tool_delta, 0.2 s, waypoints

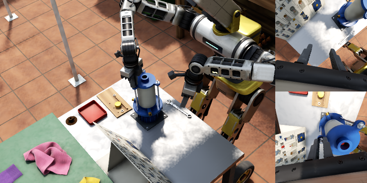R -129 1158 1178, 0 100 -1, 54 0 84, 12. L 85 1101 1008, -25 97 7, 26 0 96, 50. Base. Camera 1438, -7 71 70, 100 10 0

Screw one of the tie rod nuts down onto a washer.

R500500501499501553496 L500500500 B500500500
